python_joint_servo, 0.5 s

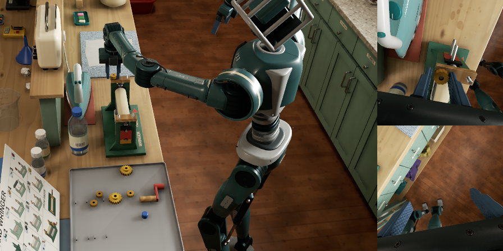R joints 134 75 -108 131 -78 93 -125, 356 -289 1193, 26 1 -96, 0 -100 -1, 110. L joints 92 16 -92 50 -88 90 164, 613 146 1063, 0 1 -100, -76 -64 -1, 31. Torso joints 485. Base. Camera -415 1521 2286, 33 -68 -65, -86 -50 9
right.servo_j([2.339, 1.310, -1.878, 2.279, -1.353, 1.617, -2.185])
right.gripper.move(0.110)
left.servo_j([1.603, 0.282, -1.601, 0.878, -1.541, 1.578, 2.867])
left.gripper.move(0.031)
torso.move(0.485)
base.move(0.000, 0.000, 0.000)

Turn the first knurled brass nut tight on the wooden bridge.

right.servo_j([2.338, 1.307, -1.879, 2.277, -1.353, 1.616, -2.184])
left.servo_j([1.600, 0.282, -1.596, 0.877, -1.544, 1.577, 2.421])
left.gripper.move(0.016)
